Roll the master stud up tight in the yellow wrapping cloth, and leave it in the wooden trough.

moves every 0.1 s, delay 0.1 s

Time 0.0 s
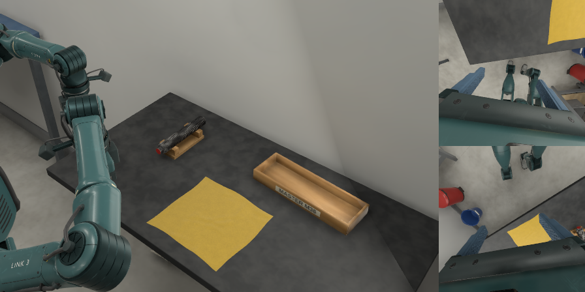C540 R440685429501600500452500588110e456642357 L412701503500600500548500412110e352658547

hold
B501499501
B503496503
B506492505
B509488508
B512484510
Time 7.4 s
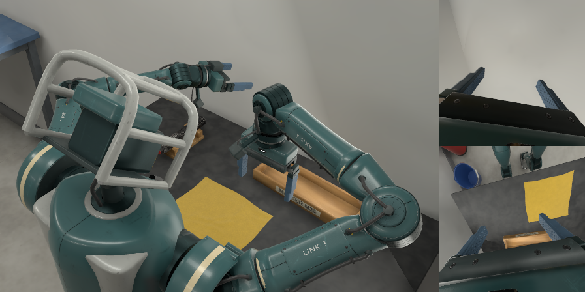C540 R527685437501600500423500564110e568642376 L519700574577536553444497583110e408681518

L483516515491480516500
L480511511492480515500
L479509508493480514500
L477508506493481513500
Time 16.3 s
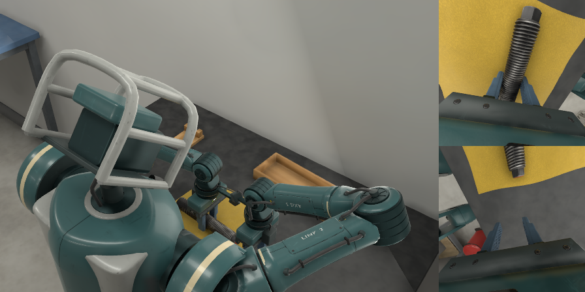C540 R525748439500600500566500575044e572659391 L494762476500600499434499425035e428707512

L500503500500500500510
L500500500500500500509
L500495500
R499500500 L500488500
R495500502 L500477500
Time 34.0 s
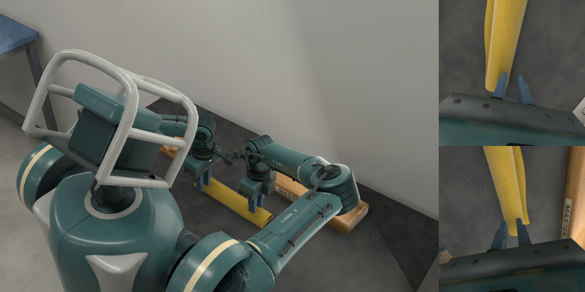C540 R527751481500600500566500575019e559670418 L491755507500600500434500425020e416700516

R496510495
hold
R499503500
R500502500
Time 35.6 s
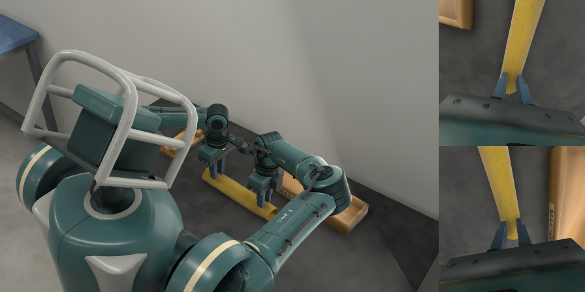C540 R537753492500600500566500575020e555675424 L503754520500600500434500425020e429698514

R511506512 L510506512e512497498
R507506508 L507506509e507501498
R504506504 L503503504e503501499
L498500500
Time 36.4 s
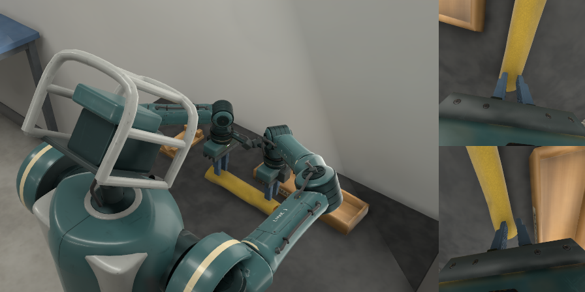C540 R541753496500600500566500575019e553677426 L503753520500600500434500425020e428698515

R499502499
R498499497
R492498492
R488499487
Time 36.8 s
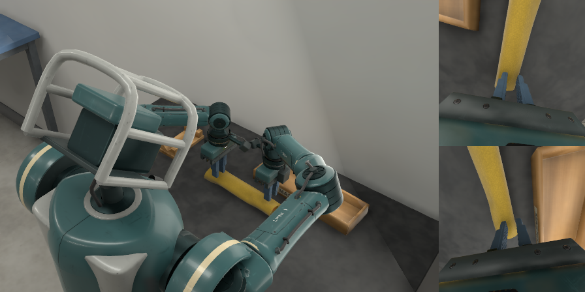C540 R540753495500600500566500575019e554676425 L503753520501600500434501425020e427698515

R491503489 L499507499
R496507495
R499506499500500500500
hold
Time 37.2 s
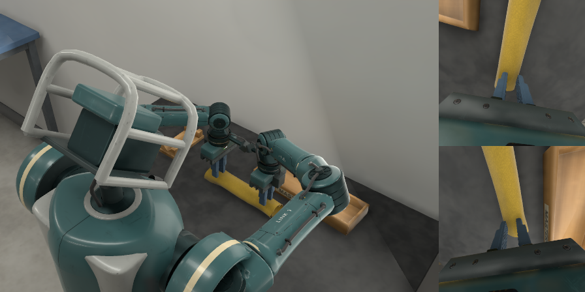C540 R537753492500600501566499575019e556675423 L503753520501600501434501425020e427698515

hold
hold
R500504500499500501540 L500506500499500501540
hold
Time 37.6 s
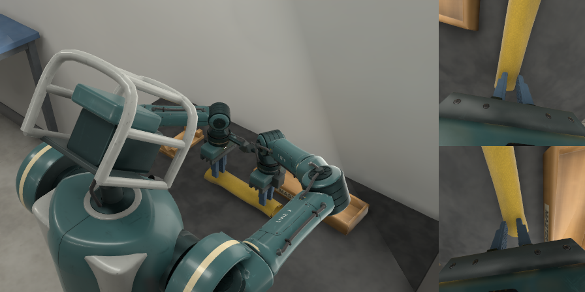C540 R536753491500600501566499575023e556675423 L503753520500600500434501425020e427698515

R501508501 L501510501
R501513502 L501515502
R501519502 L501521503
R500524501 L501527503
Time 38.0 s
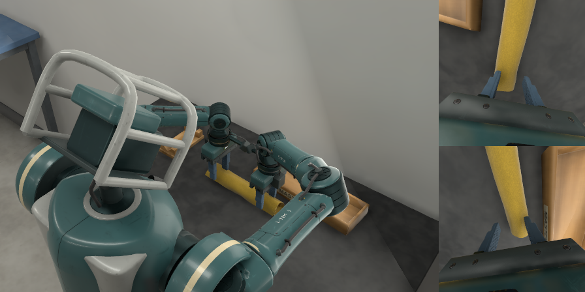C540 R537756492500600501566499575060e555677424 L504755521501600501434502425057e428699514

R501518502 L501523502
R501510501 L502510501
L500505500
R501505500
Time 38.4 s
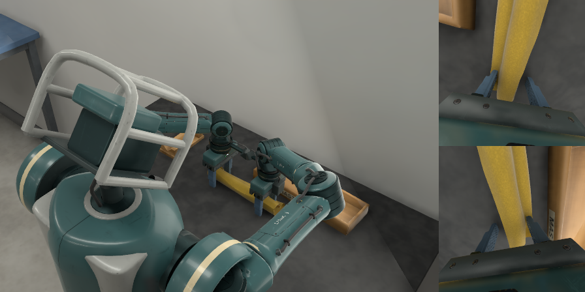C540 R537761493500600500566500575060e554680425 L504762521500600500434500425060e429702513

hold
hold
hold
hold
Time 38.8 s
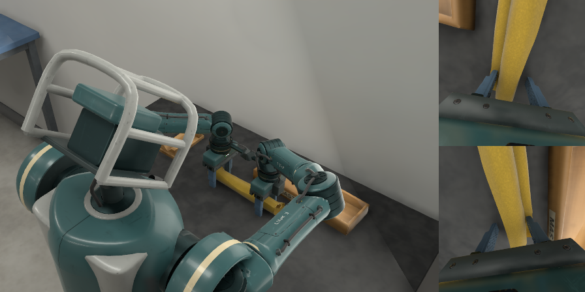C540 R537761493500600501566500575059e554680425 L504762521500600500434500425060e429702513

R500501500499500500460 L499502501500500501460
R500500500499500500460 L500501501500500501460
R500500500500500501460 L500501500499500501460
R500500499500500501460 L499501499499500501460
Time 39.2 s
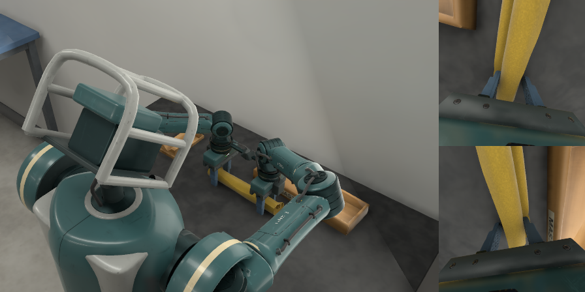C540 R538761493500600500566499575037e554680425 L504761522500600500434500425038e430701513

R499501499500500500463 L498501498499500501462
hold
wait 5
R497501499 L496501499 B501500499
R493501500499499500500 L491501499 B503499496
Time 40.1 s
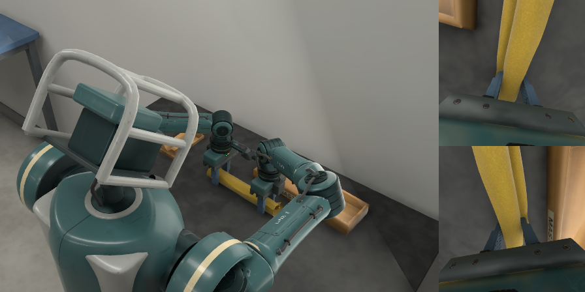C540 R537761493500600501566499575037e554680425 L504761522500600500434500425037e429701514

R488501502499498500500 L485501499500499501500 B506498492
R483501502500497501500 L479501499500497501500 B509497488
R479501503500496501500 L475501499499497501500 B511497485
R476501503500496500500 L472501499499497501500 B512496483
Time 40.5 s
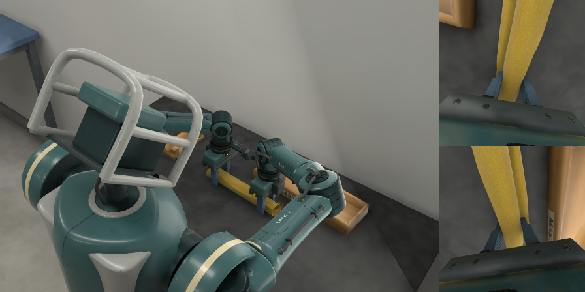C540 R537761493500600501566499575037e556680425 L504761522500600500434500425037e429702518

R475501504500496500500 L471501499499497500500 B513495482
R476501504500496501500 L471501499500497501500 B513495482
R478501503500497501500 L475501499500497501500 B512496484
R483500503500497500500 L480501499499497500500e481496502 B509497487
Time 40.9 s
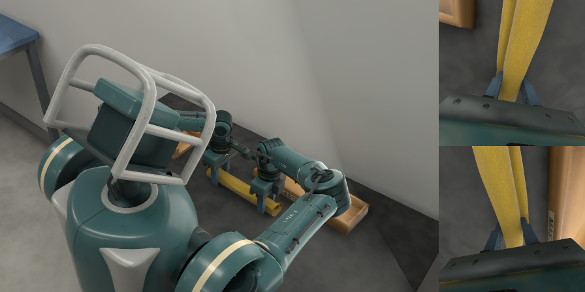C540 R537761493500600500566500575037e559680426 L504761522500600501434500425037e429701523

R488500502 L486501499 B507498490
R494501501 L492501500
R498501501
hold
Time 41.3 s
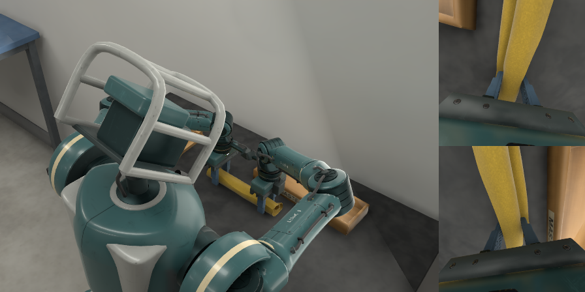C540 R537761493500600500566500575037e559680426 L504761522500600500434500425037e429700525

L499501500500500501500
hold
hold
R500494500 L500494500500500500500
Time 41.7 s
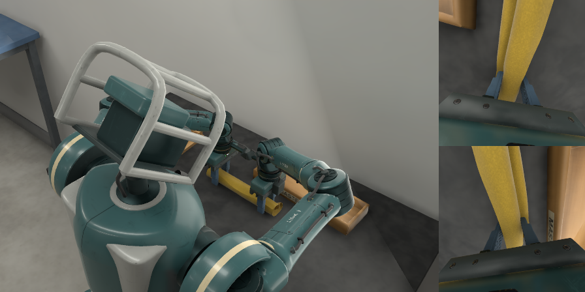C540 R537761493500600500566500575037e559680426 L504761522500600500434500425037e429700525

R500487500 L500487500
R501473501 L501472501500501499500
R504462500 L504461500
R515460500 L516460500
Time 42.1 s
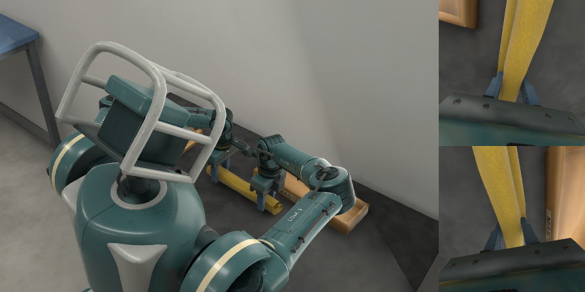C540 R537755493500600500566500575037e560675425 L504755522500600499434500425037e429697525

R529468500500501499500 L530468500501501499500
R542482500501501499500 L543481501
R549493500 L550493501502501499500
R552498500501501499500 L553498501502501499500
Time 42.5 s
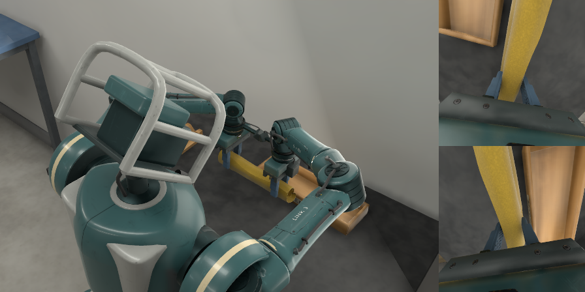C540 R551744493501600501567499574037e565672421 L518745522501600500433500426037e445695524

R552499500501501498500 L552498501502501498500
R551498500501501498500 L552498500
R551498500502501498500 L551498501502501498500
R547499499 L549498501
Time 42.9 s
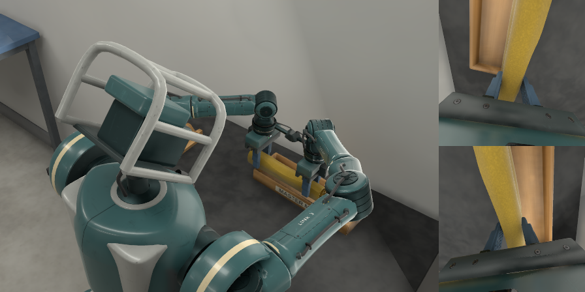C540 R573745494502600502568497573037e567676419 L541745523502600502433503426037e467693515

R541501499501501498500 L543500501501501498500
R527503500 L528502501
R514504500 L514503501501501499500
R505501500 L505502501
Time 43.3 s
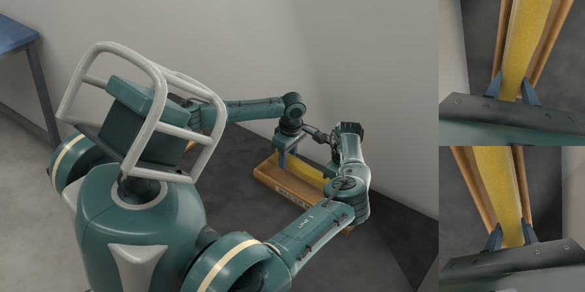C540 R589747494503600503569495573037e565680421 L556747523503600503432504427037e481692505

L501499500
hold
hold
hold
hold
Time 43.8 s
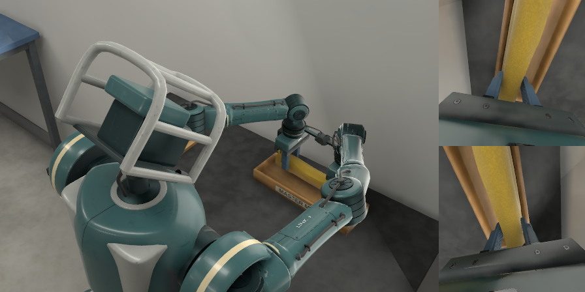C540 R589748494504600503569495572037e565681421 L557748524504600503431505427037e482692504

hold
R500496500 L498496499
hold
R500496499
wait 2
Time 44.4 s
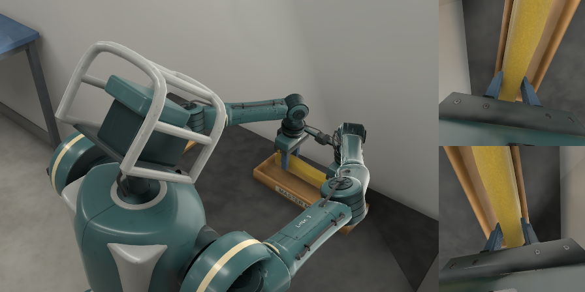C540 R589747494504600503568495573037e565680421 L557747524504600503432505427037e481692504

hold
R497492496 L496492497
R491488494 L490488494e488495513
R476487493500499500500 L475488492500500500500e473497525
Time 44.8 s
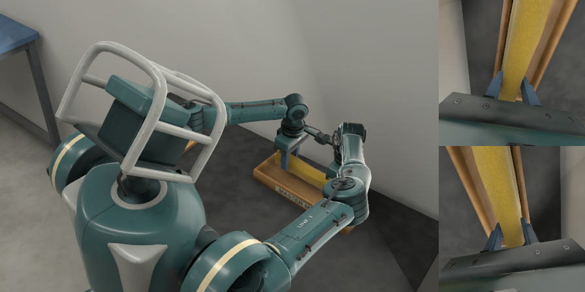C540 R588745493504600503569495573037e567678419 L556746522504600503432505427037e479691507

R461491492499499501500 L460491492499499501500
R450495493498499502500 L449495492498499502500
R447497493498499502500e501489497 L445497492498499502500
R446499491498498502500e499488499 L444500489498499502500
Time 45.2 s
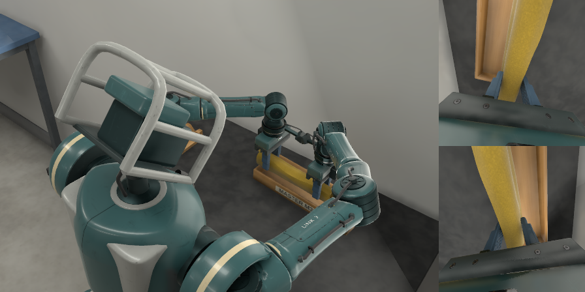C540 R569744490502600502568497574037e569673416 L536744519502600502433503426037e460694519

R447501488499498502500e499491501 L446502486498499502500
R454506482499499502500e502494496 L454506482
R461510476e504495494 L462510476
R467513471 L467513471
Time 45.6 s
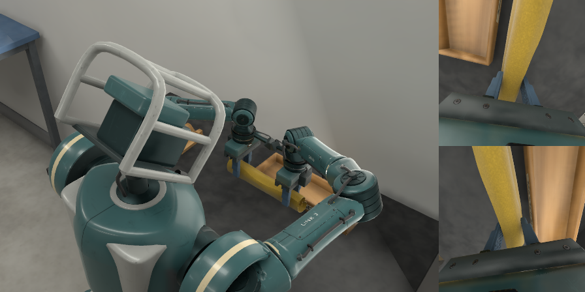C540 R549748483501600500566500575037e570670414 L516748512500600500434500425037e441697524

R471515470 L471515470
R473515470 L474516470
R476514473 L477514474
R482509479 L482509480
